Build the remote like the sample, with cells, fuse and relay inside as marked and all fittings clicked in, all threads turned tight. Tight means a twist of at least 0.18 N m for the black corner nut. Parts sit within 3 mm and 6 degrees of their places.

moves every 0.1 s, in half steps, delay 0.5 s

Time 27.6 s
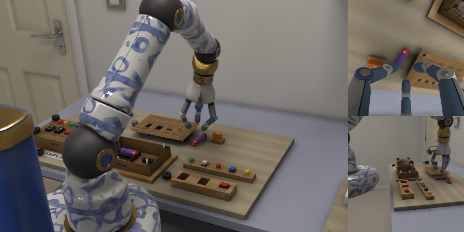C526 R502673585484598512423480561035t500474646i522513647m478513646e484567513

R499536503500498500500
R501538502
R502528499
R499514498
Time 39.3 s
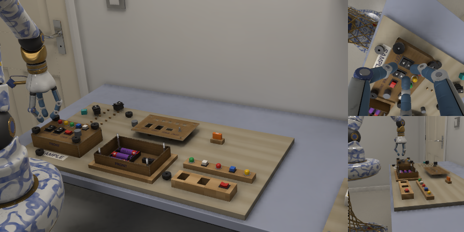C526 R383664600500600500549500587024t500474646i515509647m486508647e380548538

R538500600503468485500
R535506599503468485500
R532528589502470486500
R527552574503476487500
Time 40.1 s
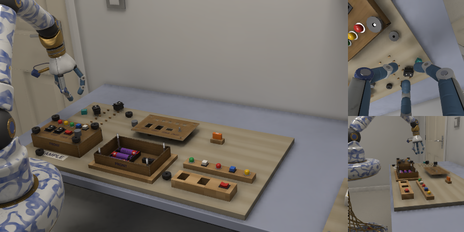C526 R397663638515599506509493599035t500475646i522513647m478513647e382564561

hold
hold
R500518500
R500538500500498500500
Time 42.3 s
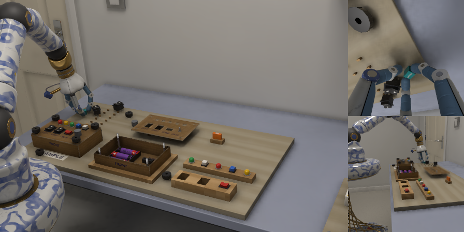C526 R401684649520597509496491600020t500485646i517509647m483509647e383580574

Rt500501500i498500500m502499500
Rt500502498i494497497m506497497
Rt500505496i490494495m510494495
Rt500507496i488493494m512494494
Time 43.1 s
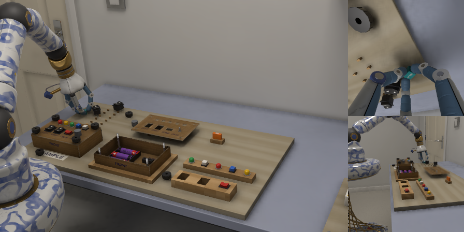C526 R401684649520597509496491600013t500493646i516509646m483509646e383580574

hold
hold
R503470496502504499500
R506440490503510501500
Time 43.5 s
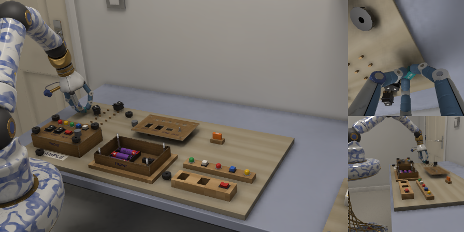C526 R401682649520597509496491600011t500494645i516508646m484508646e383579573

R518432468505532504500
R533440447506558508500
R544460428509578513500
R552482413509592513500
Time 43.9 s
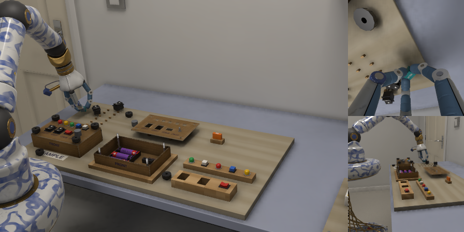C526 R401681648520597509496491600011t500494645i516508646m484508646e383578573

R554496409508598512500
R553500410508598512500
R554498409507598510500
R556498408505600509500
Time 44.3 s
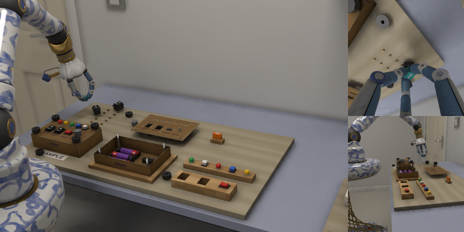C526 R406667640519598508528487595011t500494645i516508646m484508646e383569566

R553500410504600507500
R553500410504598507500
R554498409501598506500
R555498411500598504500
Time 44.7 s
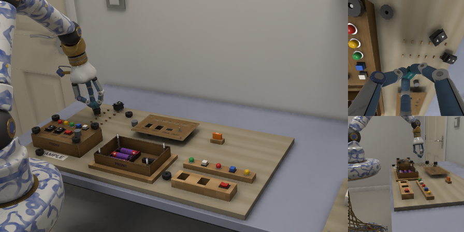C526 R416666623514599504580486558011t500494645i516508646m484508646e385560556

R554500409497598504500
R553500410496600502500
R554498412496600500500
R554498409495598498500
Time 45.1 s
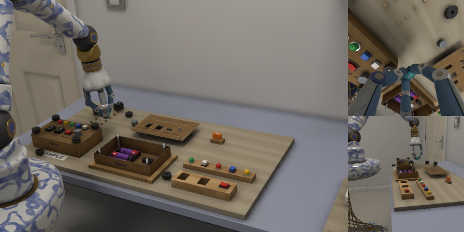C526 R428666603509600499599491486011t500494645i516508646m484508646e387555549

R554500409492598497500
R554500412492598497500e515516521
R551508415491594496500e519522528
R546518423490584494500
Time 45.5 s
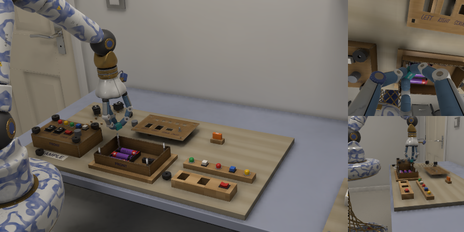C526 R442666580502600494555494416011t500494645i516508646m484508646e389553545

R532536448492556497500
R515548477496526497500
R505534493
R499512498
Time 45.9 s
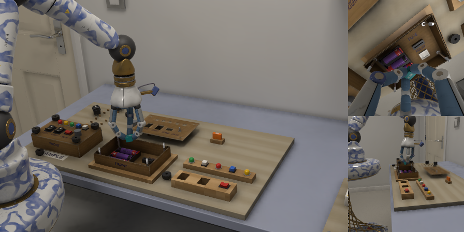C526 R452666563498599490492490401011t500494645i516508646m484508646e393554547

hold
hold
R503512505498506501500
R505524506496510502500
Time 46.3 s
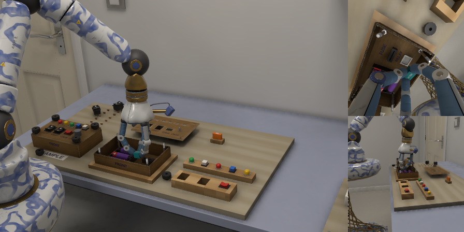C526 R459673551495599486450486415011t500494645i516508646m484508646e399560553

R505524504496508502500
R501520502
R500518500
R500518500t500505497m510495495
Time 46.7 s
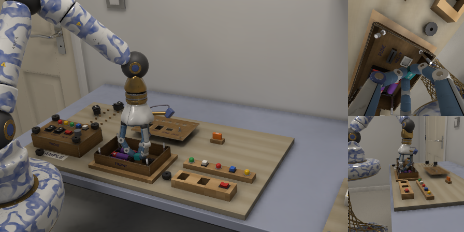C526 R459675551495599486449486415011t500494645i516508646m484508646e400561554

R500510500
hold
Rt500504498i489494494
R500502500
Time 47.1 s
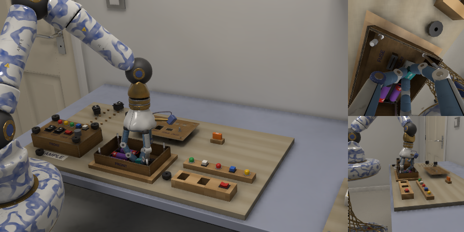C526 R460680551493599484445483418011t500494645i516508646m484508646e402565558

hold
hold
R502502499
hold
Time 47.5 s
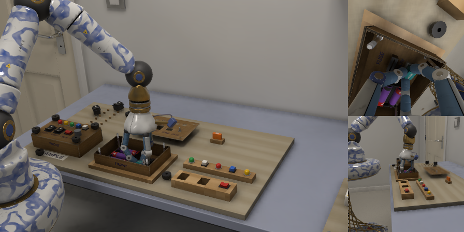C526 R460682551493599485445484418011t500495645i516508646m484508646e403566559

hold
Rt500495501i502501500m497501500
hold
Rt500495501i502502500
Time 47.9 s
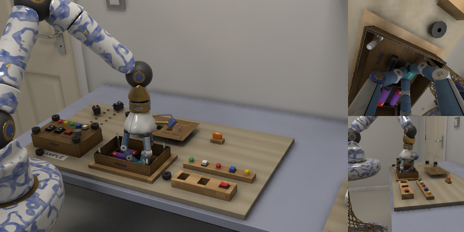C526 R460682551493599485445484418011t500494645i516508646m484508645e403566559

Ri502502500m498502500
Rt500501500
Ri502502500m500501500
Ri502502499
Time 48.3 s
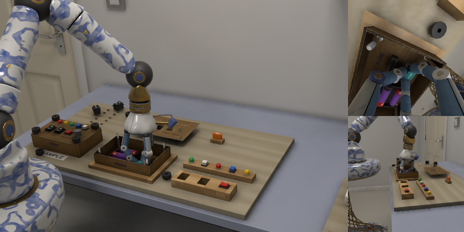C526 R460682551493599485445484418014t500492645i517508646m483508645e403566559

Rt500501500
Ri503503500
Ri504503501
Ri504503502
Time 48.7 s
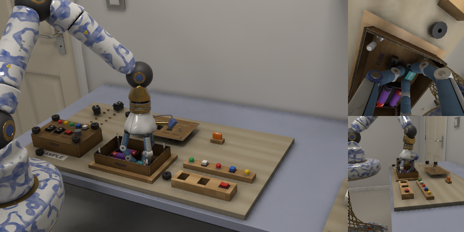C526 R460682552493599485445484418019t500490646i519509646m481510645e403567559

Ri503503502
Ri501502501
R499490498i497500501m502499502
R499472498i496500500m502499501
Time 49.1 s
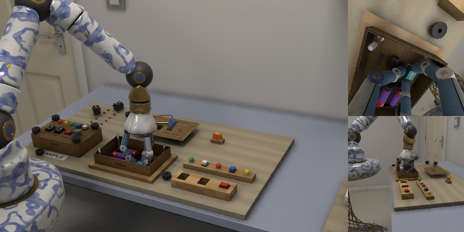C526 R460682552494599485445484418018t500491646i520510645m481510645e403567559

R498456496504504498500i496499501m503499501
R499448494511514495500i496498500m505498500
R497462490518522491500i496498500m505498500
R495494487520524490500i495497500m505497500
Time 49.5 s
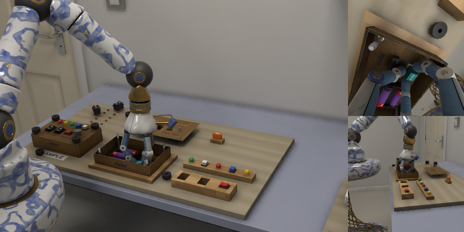C526 R460682552494599484445483418020t500491646i522511646m482510645e403567559

R496512488516520492500i495498500m505497500
R499508494509512495500i495497500m504497500
Ri495497500
Rt500501500i498498499m503498499
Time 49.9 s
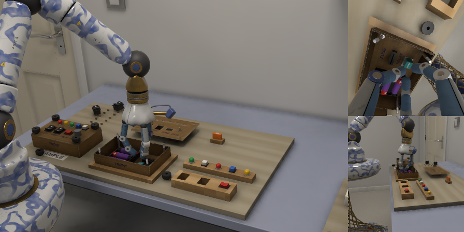C526 R460673551496599490439490421014t500491646i517510647m485509647e400561554

Rt500505498i493496496m508496496
Rt500499501i498499500m501500500
Rt500498501
Rm498501501
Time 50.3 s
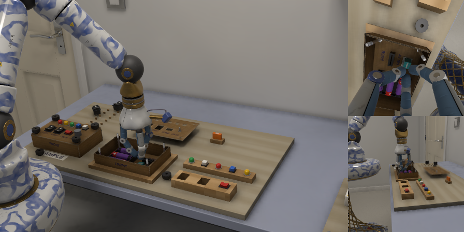C526 R459674549500600501430500429006t500491646i512507647m491505647e400556548

Rm499500500
hold
hold
hold
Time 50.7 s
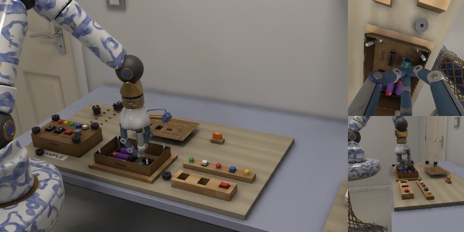C526 R459674549500600500430500429001t500492646i508505646m493504646e400556548

R500500500
hold
hold
hold
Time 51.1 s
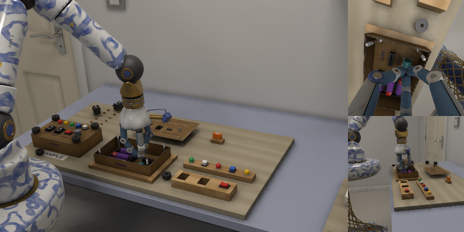C526 R459674549500600500430500429003t500490647i508505647m492505647e400556548

hold
hold
hold
hold
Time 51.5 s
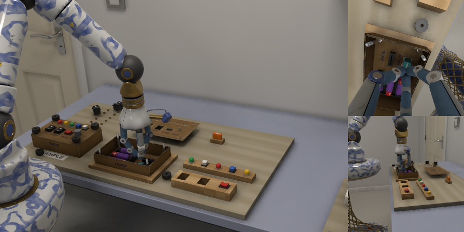C526 R459674549500600500430500429003t500490647i508505647m492505647e400556548

hold
hold
hold
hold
